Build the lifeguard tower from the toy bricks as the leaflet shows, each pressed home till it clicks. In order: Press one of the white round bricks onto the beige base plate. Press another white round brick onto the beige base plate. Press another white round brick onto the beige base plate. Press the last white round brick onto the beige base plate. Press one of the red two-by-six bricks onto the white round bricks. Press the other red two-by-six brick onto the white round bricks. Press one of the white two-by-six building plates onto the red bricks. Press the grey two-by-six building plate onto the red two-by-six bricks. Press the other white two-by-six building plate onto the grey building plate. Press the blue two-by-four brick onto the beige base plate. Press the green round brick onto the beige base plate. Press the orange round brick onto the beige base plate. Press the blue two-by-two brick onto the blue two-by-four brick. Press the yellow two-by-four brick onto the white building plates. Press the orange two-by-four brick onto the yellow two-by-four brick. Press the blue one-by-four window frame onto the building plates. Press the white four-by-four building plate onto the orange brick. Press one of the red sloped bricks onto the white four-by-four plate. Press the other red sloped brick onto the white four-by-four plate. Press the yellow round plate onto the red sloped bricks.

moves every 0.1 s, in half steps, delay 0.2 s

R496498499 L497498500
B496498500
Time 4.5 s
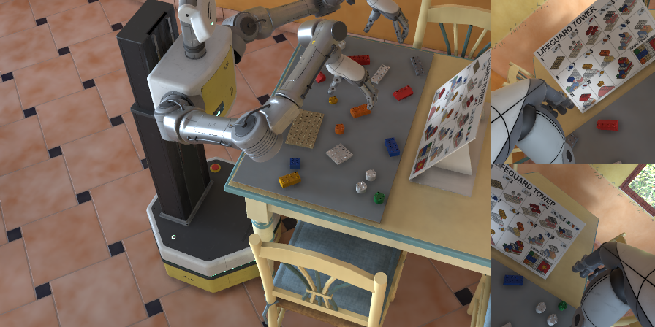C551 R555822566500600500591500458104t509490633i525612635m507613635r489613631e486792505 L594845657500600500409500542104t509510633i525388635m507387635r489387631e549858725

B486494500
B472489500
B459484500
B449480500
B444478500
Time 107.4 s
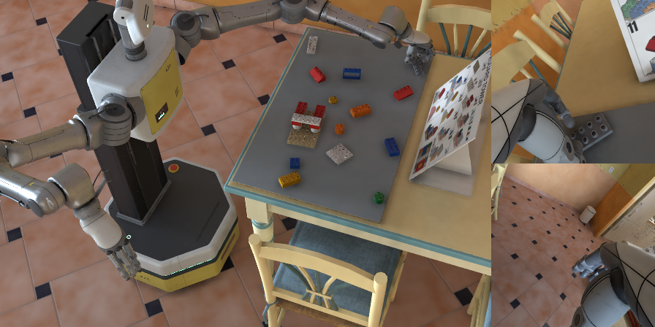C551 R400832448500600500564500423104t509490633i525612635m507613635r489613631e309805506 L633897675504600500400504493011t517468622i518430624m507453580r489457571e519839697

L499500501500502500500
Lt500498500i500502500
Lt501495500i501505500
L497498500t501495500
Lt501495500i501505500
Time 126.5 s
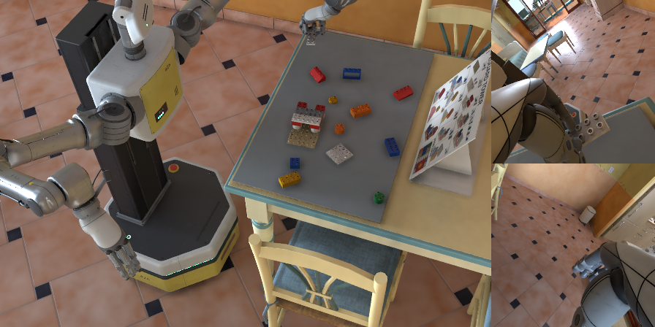C551 R400832448500600500564500423104t509490633i525612635m507613635r489613631e310805506 L539885709496600500599504486005t517464622i518434624m507453571r489455563e491820740

L510492419499462499500t500493498i501508496m500499498r500499498
L509492421497462500500t500492497
L507494419497462500500t500491497i502509496m500500498e523500475
L504494419497462500500t500490496i502510495r500500499e516494479
L502492419497462500500t500490497
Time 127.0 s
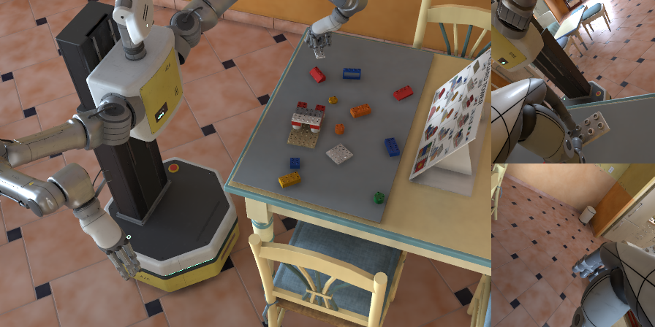C551 R400832448500600500564500423104t509490633i525612635m507613635r489613631e309805506 L543884688496600499598504519005t517464622i518434624m507452569r489454561e498821733

L499492422497462500500t500490497
L495492421497462500500t500490497
L492492421497462500500t500490496
L490492422497462500500t500490496
L487494422497462500500t500490496
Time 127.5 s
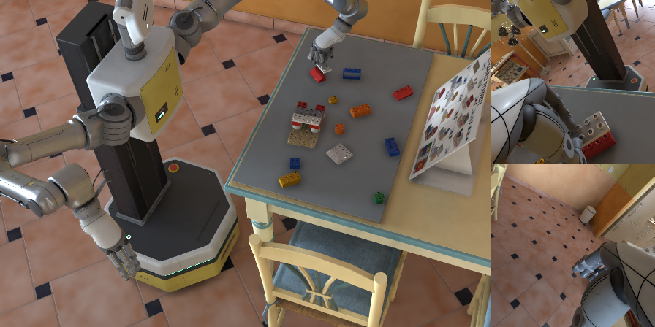C551 R400832448500600500564500423104t509490633i525612635m507613635r489613631e309805506 L543882667496600498586505550005t517465623i518434624m507452568r489454560e502821728

L483494421497462500500t500490496e500490497
L480492421497462500500t500490497e499484496
L476492422497462500500t500490497
L475494424497462500500t500490497
L472492424496462499500t500490496
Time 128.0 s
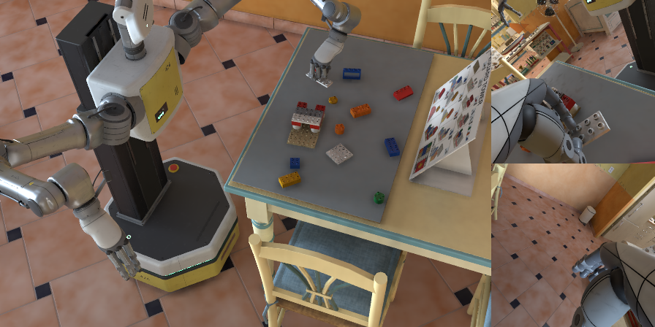C551 R400832448500600500564500423104t509490633i525612635m507613635r489613631e309804506 L540881646496600496565505576005t517465623i518434624m507452568r489454560e503818727

L469492424496462499500t500489496
L469494429497464500500t500489496
L470496436497468500500t500490496e503486492
L477506455497476500500t500490496e503488492
L485516476499486499500t500490496
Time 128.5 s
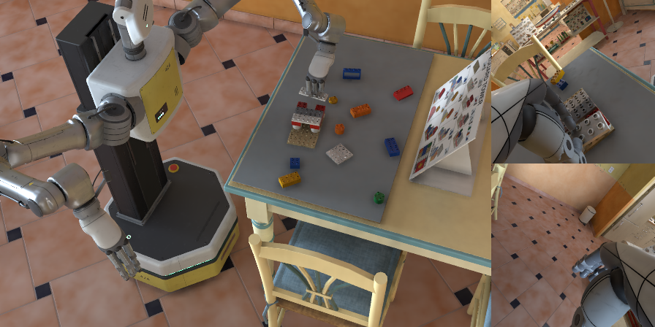C551 R400832448500600500564500423104t509490633i525612635m507613635r489613631e309805506 L533879626497600495537506593005t517465623i518434624m507452568r489454560e503816725

L492516491t500490497
Lt500491497i501508496
Lt500494498i501505498
L500498503t500495498i501504498m500500501r500500501
L500500503499500499500t500495498
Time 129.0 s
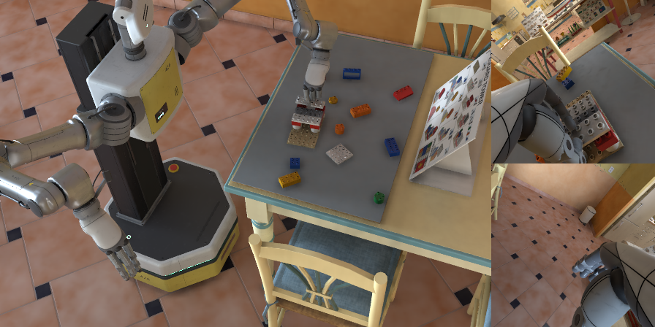C551 R400832448500600500564500423104t509490633i525612635m507613635r489613631e309805506 L530882621498600494528506596005t517465623i518434624m507452568r489454560e504815723

L501508501500498494500t500495498m500500502r500500502
L501516501501498493500t500495498
L501516501501498493500t500495498r500501501
L499512501t500495499
L499508501t500496499
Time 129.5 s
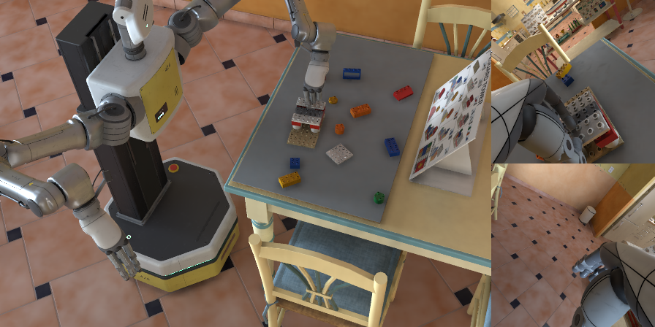C551 R400832448500600500564500423104t509490633i525612635m507613635r489613631e309805506 L531884621502600495528504596005t517464622i519434624m507452570r489454562e504815724

L499506501t500496499
L499504501t500495498m500500501
Lt500495498
Lt500494498i501506498
Lt500495498i501505498m500500499
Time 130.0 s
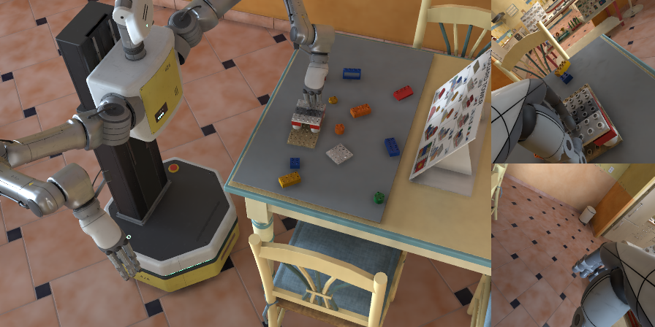C551 R400832448500600500564500423104t509490633i525612635m507613635r489613631e309805506 L531886621503600495527504596005t517464622i519434624m507452570r489455562e504816724

Lt500493498i501507497
L499504501t500488496i502511495
L499510501t501485495i503515493m500500499r500499499
L499514501t501483494i503516492r500499498
L499518501t501482494i503517492m500500499
L499522501t501482494
L500526503t502482494m500500499
Lt502482494
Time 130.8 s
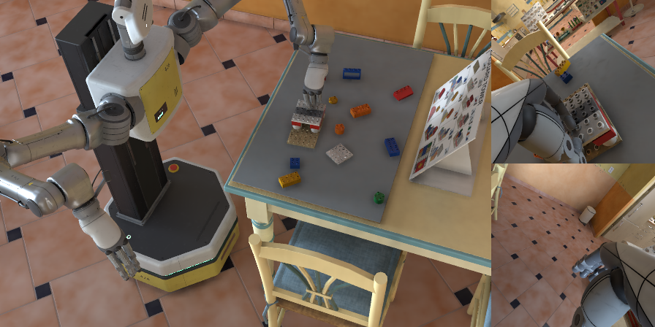C551 R399832448500600500564500423104t509490633i525612635m507613635r489613631e310804506 L531886621503600495527504596006t517465622i519434623m507452569r489454561e504816724

Lt502482494
Lt502482494
Lt502482494
Lt502483495i503516493
L499510501t501485496i502514494
L497502503t501489497i502510496
L497502503t500496499i500504499
Lt500501500i500499500
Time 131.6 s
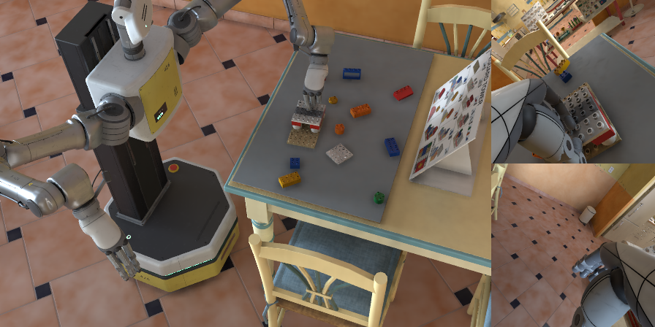C551 R399832448500600500564500423104t509490633i525612635m507613635r489613631e310805506 L531887621503600495527504596006t517465622i519434623m507452568r489454560e504817724

hold
Lt500502500i500498500
hold
Lt500503500i500497500
L500500503t500504500
Li500497500
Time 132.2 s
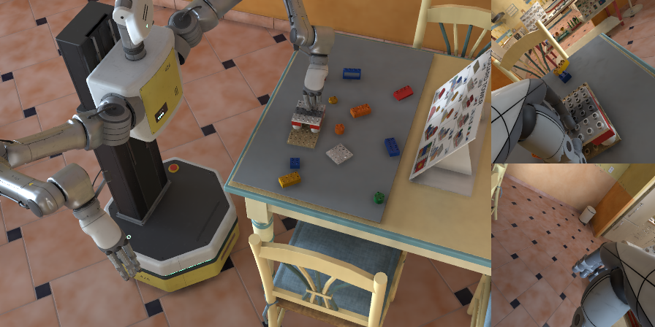C551 R400832448500600500564500423104t509490633i525612635m507613635r489613631e309805506 L531887621503600495527504596007t517466621i519433623m507452568r489454560e504817724

L499500501
hold
Lt500499500i499498501
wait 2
L499486501i500499501
L499470501
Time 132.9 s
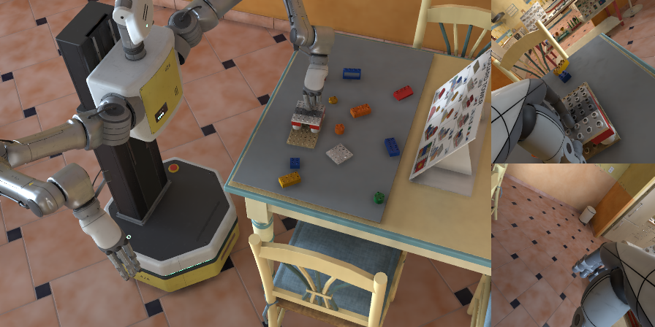C551 R400832448500600500564500423104t509490633i525612635m507613635r489613631e309805506 L531887621503600495527504596011t517468621i518431623m507452568r489454560e504817724

L499454501m500501502r500501502
L499450501t500500501m500501506r500501505e494480500
L500464503t500501501m500502508r500503507e496482499
Lm500501508r500502507
Lm499500506r500501505
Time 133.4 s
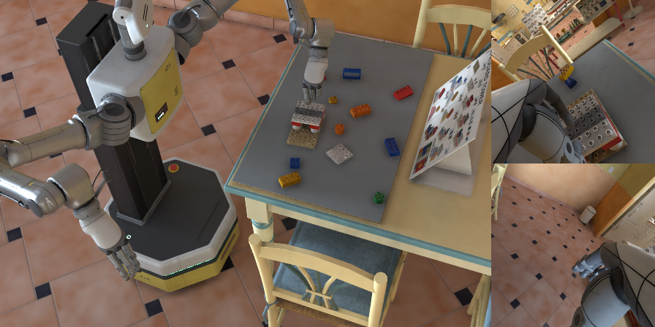C551 R400832448500600500564500423104t509490633i525612635m507613635r489613631e309805506 L531878621503600495527504596011t517468622i518430623m507453572r489455564e503814724

Lr500500504
Lm500499502
hold
Lt500501501i499498502m500500502
Lt498508507i499489509m499499513
Lt495522512i500475512m498485537
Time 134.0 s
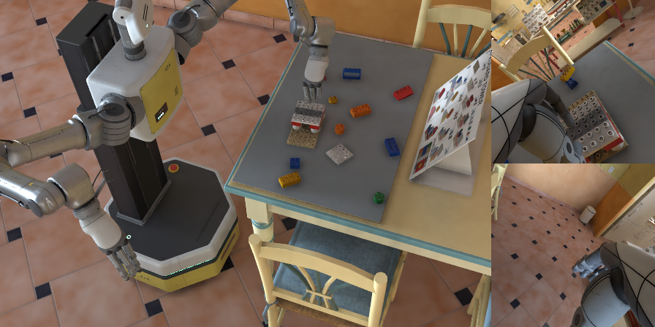C551 R400832448500600500564500423104t509490633i525612635m507613635r489613631e309804506 L531878621503600495527504596011t516469622i518429623m507453580r489457571e502813724

Lt493534510i504466509m498462550
Lt494531504i507474503m500440541
Lm500454519
Lt499509499i505494499m502471503
Lt499504499m502487499
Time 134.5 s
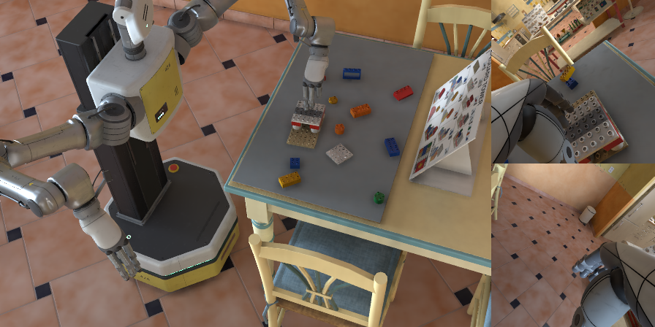C551 R400832448500600500564500423104t509490633i525612635m507613635r489613631e309804506 L531878621503600495527504596088t510504634i522392636m505407635r489457571e502813724

Li501497499
hold
L507498496500492500500t500497500i500503500m500506500
L524498485499478501500t501494501i500505500m500511501
L535498476499466501500t501491500i501507499m500513500
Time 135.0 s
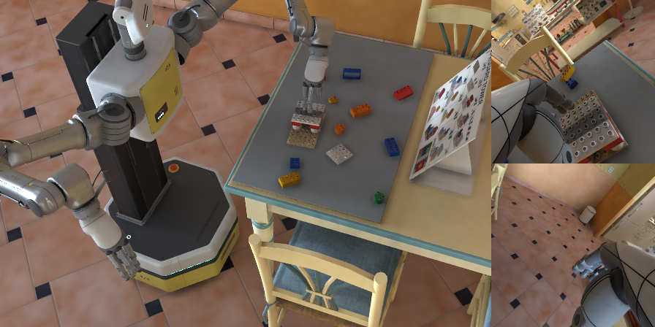C551 R400832448500600500564500423104t509490633i525612635m507613635r489613631e309804506 L531878621503600495527504596104t509510633i525391636m507387635r489457571e502813724

L540498475500462500500t502490500i501504498m500512500
L540498475500462500500t502489500m500511500
L538496473499462499500t502490500i500503499m500511500
L540496475499462499500t502489500i500507500m500511500
L540496475499462499500t502489500i500510500m500511500e513490473
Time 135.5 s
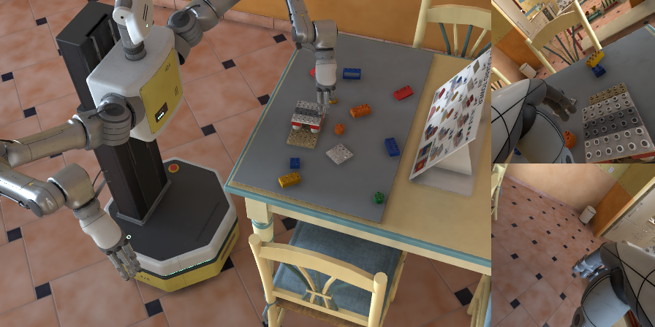C551 R400832448500600500564500423104t509490633i525612635m507613635r489613631e309804506 L541878614502600496497504600076t511495634i526399635m507406635r489457571e505812720

L540498475497462500500t502489500i500511500m500505500e513492473
L540498475497462500500t500497500i500511500m500504500
L540500475499462499500t500498500i500505500
L541502473499462499500t500498500i500505500
L541504473499462499500t500496500i500501500m500502500
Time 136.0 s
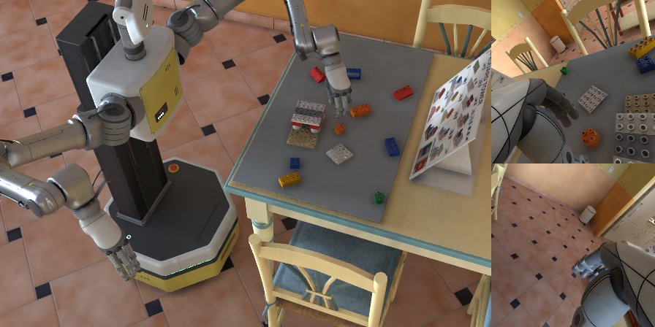C551 R400832448500600500564500423104t509490633i525612635m507613635r489613631e309804506 L551878607503600496464505593050t513483634i526414635m507418635r489457571e508810714

L540504475500462500500t501487498i499507499m499507498r500500498
L541504476500462500500t500499500i500502500m500499500r501500500
L540504475499462499500r500500501
L541504473499462499500t499506501r500500501
L541506473500462500500e519508448
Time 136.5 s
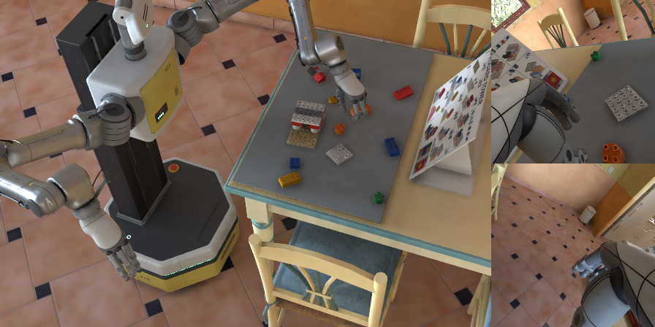C551 R400832448500600500564500423104t509490633i525612635m507613635r489613631e309804506 L562879600503600497435504576039t514476633i525420635m507421635r489457570e513813705

L541506473500462500500
L540504475500462500500
L541502476500462500500
L541504476500462500500
L541504473500462500500
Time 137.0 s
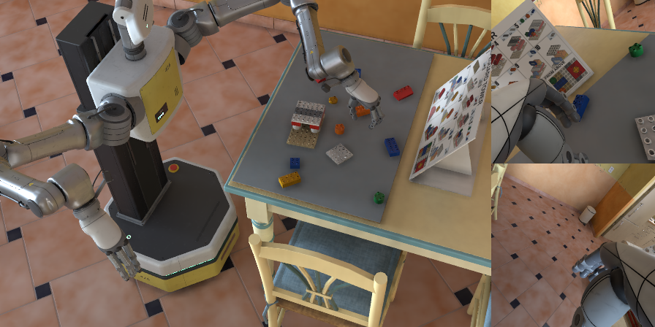C551 R400832448500600500564500423104t509490633i525612635m507613635r489613631e309805506 L573881593502600498414503550045t514480634i526419635m507418635r489457571e518816691

L541504473500462500500
L541504473500462500500e507508422
L540504475501462499500
L540504475501462499500
L541504476500462500500
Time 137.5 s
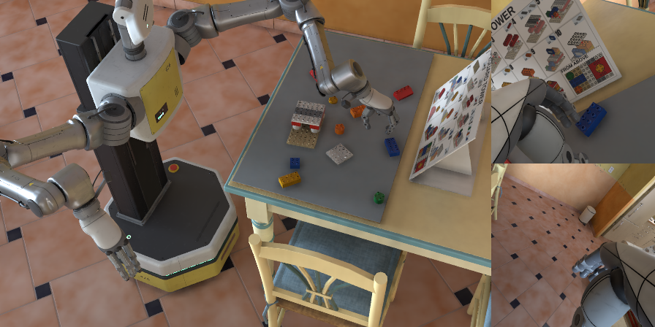C551 R400832448500600500564500423104t509490633i525612635m507613635r489613631e309805506 L584882585501600499402501519045t514480634i526419635m507418635r489457571e521819675

L540504477501464501500
L535504479501466501500
L524502485501476499500
L510500493500488497500
hold
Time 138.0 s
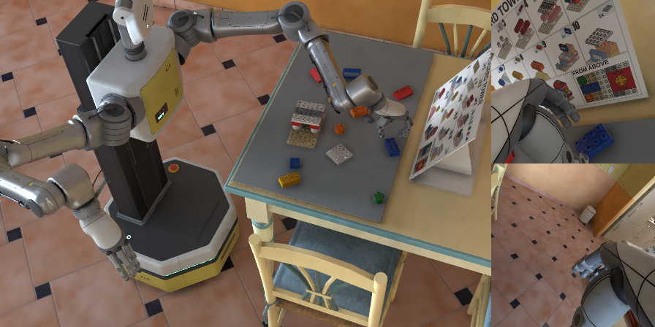C551 R400832448500600500564500423104t509490633i525612635m507613635r489613631e309805506 L594884579499600500401499487045t514480634i526419635m507418635r489457571e520823654

hold
L499500504500500500500
L499516504
L497542503
L497556503500502500500e501526493
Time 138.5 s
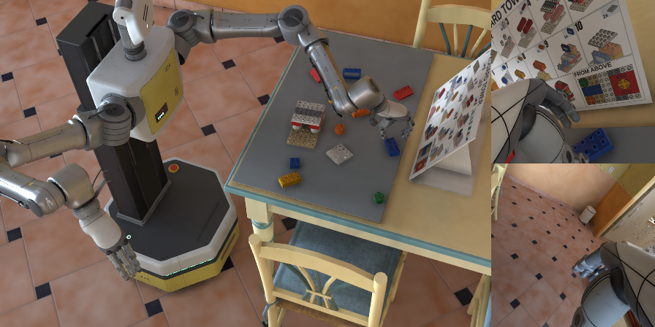C551 R400832448500600500564500423104t509490633i525612635m507613635r489613631e309805506 L594884578500600500401500484045t514480634i526419635m507418635r489457571e519824651

L499546504
L499526504500500500500
L499514504
L499508501
hold
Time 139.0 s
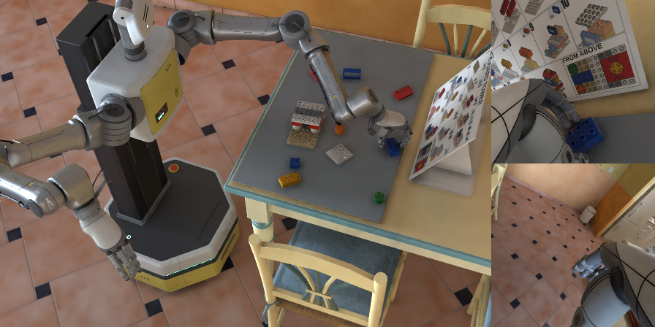C551 R400832448500600500564500423104t509490633i525612635m507613635r489613631e309805506 L594895579500600500401500485045t514480634i526419635m507418635r489457571e520829650

hold
Lt500498500i500502500m500502500
L499496504t501494500i500505500m500505500
hold
Li500505500m500505500
Lt501497500i500505500m500505500
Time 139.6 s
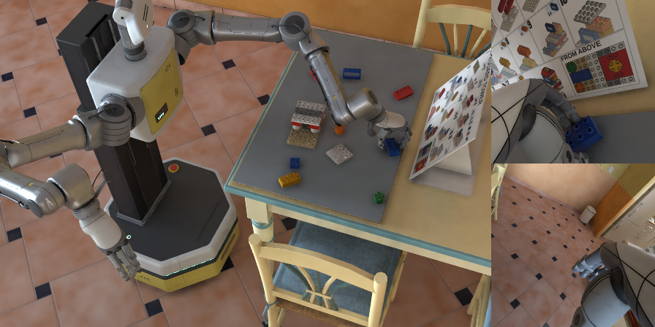C551 R400832448500600500564500423104t509490633i525612635m507613635r489613631e309805506 L594896579500600500401500485042t514478634i526421635m507420635r489457571e520829650

Lt500497500i500505500m500505500
Lt500497500i500505500m500505500
Lt500501500i500505500m500505500
Lt500495499i499502499m500502499
L499492501t502482496i499507498m499506497r500500498
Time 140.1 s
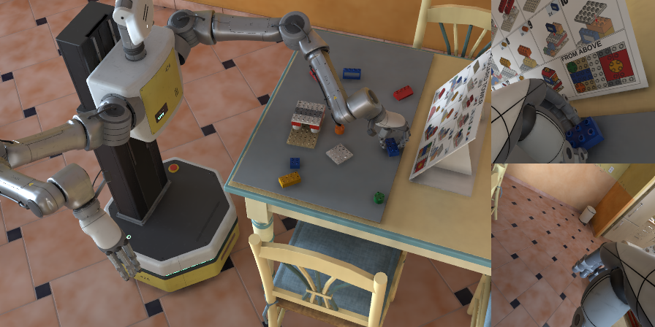C551 R400832448500600500564500423104t509490633i525612635m507613635r489613631e309805506 L594895579500600500401500485029t515473634i526428636m507427635r489457571e520829650

L499482501t503470491i498511496m499510495r500500497
L499468501t503469489i498514495m499513494r500500497
L499458504t503470489i498516495m499515494r500500497
L499450504t503470489r500500497
L499446504t503471489r500500497
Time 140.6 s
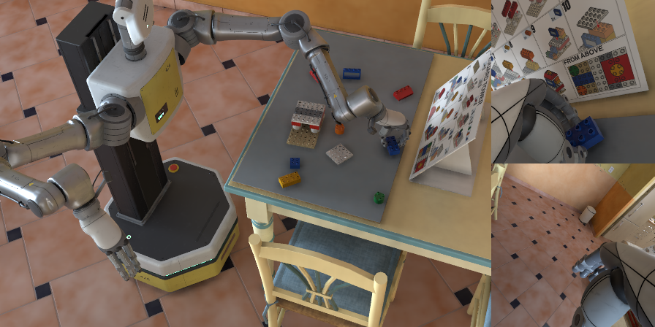C551 R400832448500600500564500423104t509490633i525612635m507613635r489613631e309805506 L594892578500600500401500485026t515471634i525429635m507428635r489456569e520828650

L499462501t502471489r500500497
Lt502471489r500499497
Lt502471490r500499497
Lt502471490r500499497
Lt502471490r500499498
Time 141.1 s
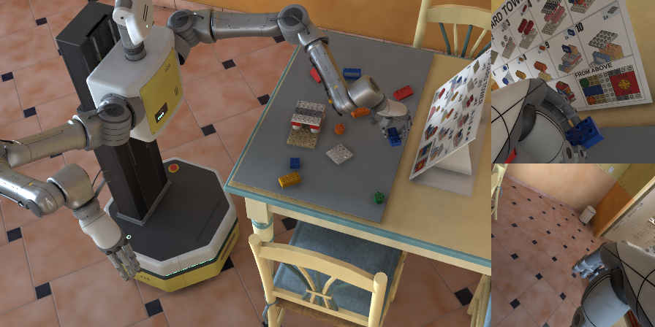C551 R399832448500600500564500423104t509490633i525612635m507613635r489613631e309805506 L594883579500600500401500485025t515471634i526429635m506429635r489456564e519823651

Lt502470489
L499498504t502470489r500498499
L499498504t502471490
L499498504t502471490
Lt502471490
Lt502470490
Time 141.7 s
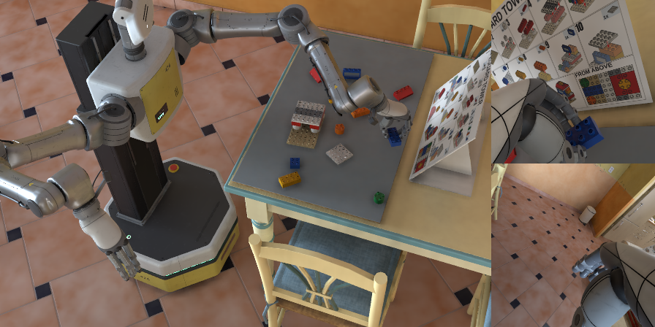C551 R400832448500600500564500423104t509490633i525612635m507613635r489613631e309805506 L594883579500600500401500485026t515471634i526429635m506429635r489453560e519823651

Lt501470490
L482496507500504500500t501470489m500514495
L453492513500508500500t501470489e504478538
L426488520500512500500t501470489e503468565
L405486524499516501500t501470489e501466575
L395486525499520501500t501470489e500470574
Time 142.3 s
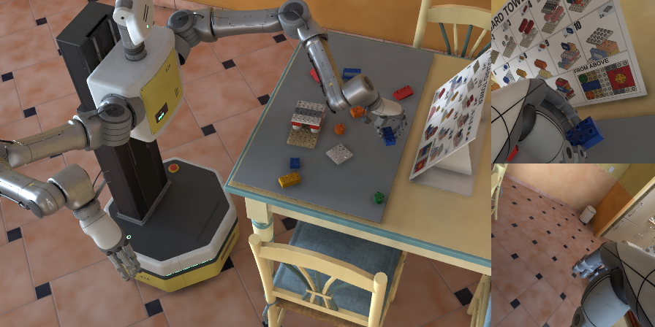C551 R400832448500600500564500423104t509490633i525612635m507613635r489613631e309805506 L588882580500600500401500489026t515471634i526429635m507429635r489453560e520821655

L392486525499520501500t501470489e497474568
L391486524500520503500t501470489e494476562
L390486525500520503500t501471489e491476554
L391486527500520503500t501471489
L391488527500520503500t501471489
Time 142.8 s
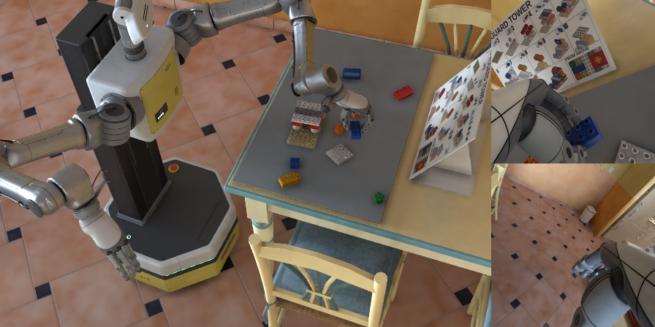C551 R400832448500600500564500423104t509490633i525612635m507613635r489613631e309804506 L561879586501600499400501506025t515471634i526429635m507429635r489453560e519813674

L392490525500520503500t501471489
L392492525500520503500t501471489e490484532
L400498524500518503500t500471490e491486525
L414502521500516503500t500471490e494492517
L436510515500512503500t500471490
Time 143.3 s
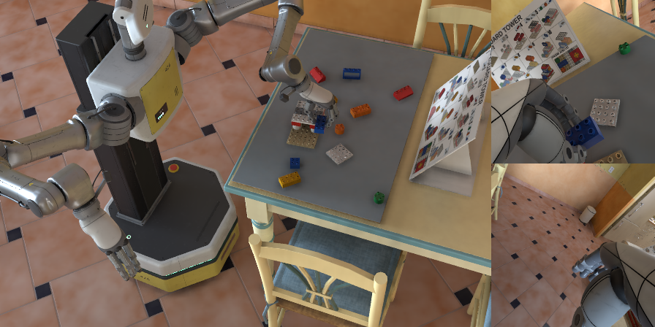C551 R400832448500600500564500423104t509490633i525612635m507613635r489613631e309805506 L534877592501600498403502523025t515471634i526429635m507429635r489453560e517809686

L462522510t500471489
L480522506t500471489
L492512503500502503500t500471489
Lt500471490
Lt500471490
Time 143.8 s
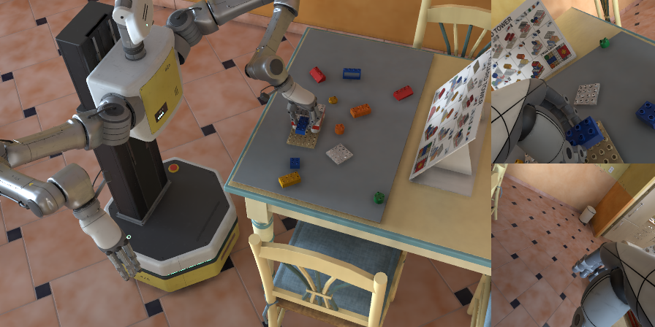C551 R400832448500600500564500423104t509490633i525612635m507613635r489613631e309804506 L522880594500600498404501530025t515471634i526429635m507429635r489453560e517810689

Lt500471490
L500500503501500499500t500471490
L501504501503498497500t500471489
L500512500503498497500t500471489
L500524500t500471489
L500532503t500471490
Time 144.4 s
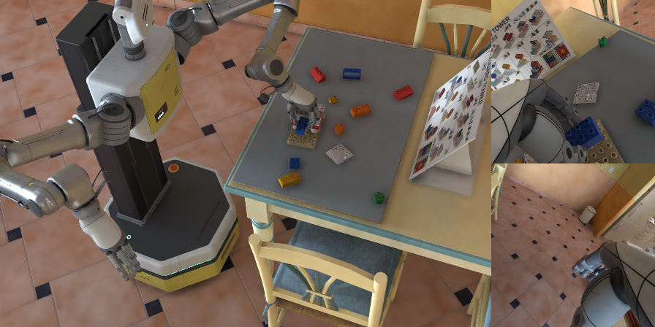C551 R400832448500600500564500423104t509490633i525612635m507613635r489613631e309804506 L522881594500600499405501530026t515471634i526429635m507429635r489453560e517810688

L499534504t500471490
L499534504t500471490
L499534504t500471490
L499528504t499471490e504518496
L500518503t499471489e501508493
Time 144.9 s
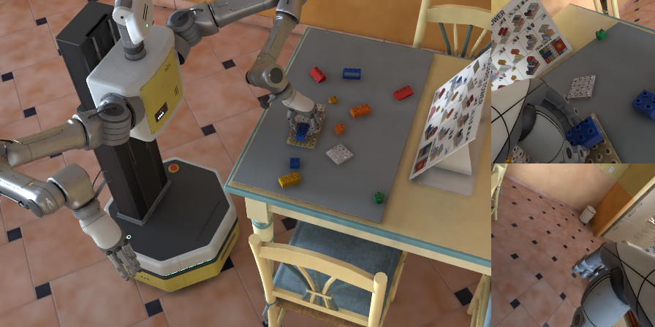C551 R400832448500600500564500423104t509490633i525612635m507613635r489613631e309804506 L522889594501600500405501530025t515471634i526429635m507429635r489453560e519816687

L500508503t499471489
Lt499471489
Lt499471490
Lt499471490
Lt499471490
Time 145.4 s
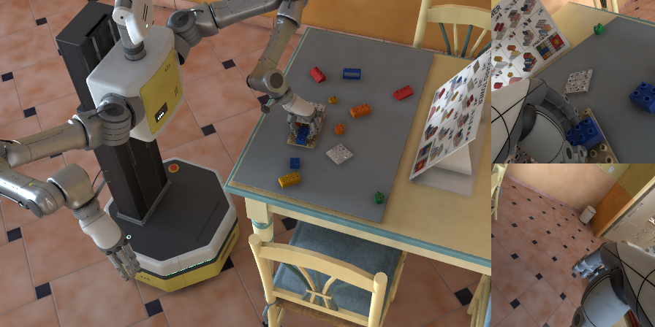C551 R400832448500600500564500423104t509490633i525612635m507613635r489613631e309804506 L522893594501600499404501530025t515471634i526429635m507429635r489453560e519818686

L499502501t501460483i497521492m499520491
L499506501t502458482i497523492m499521491
L499510501t502457480i496524491m499522490
L499514501t502456480
L499518501500500500500t502456480
L499520504t502456480
L499524504t502456480m499521491
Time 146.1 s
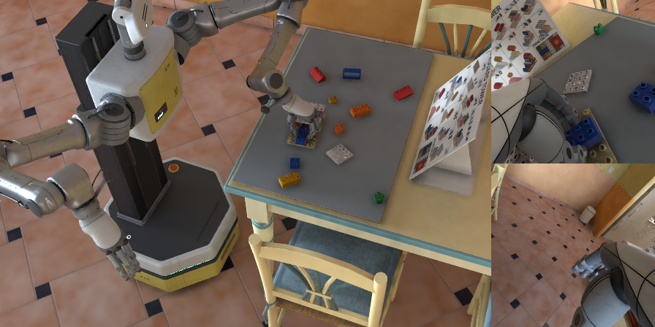C551 R399832448500600500564500423104t509490633i525612635m507613635r489613631e309804506 L522894594502600499405502530025t515471634i524430635m507430635r489453560e519819686

L499524504t502456480
L499526504t506456479m499522490
Lt506456479
Lt506456480
Lt506456480
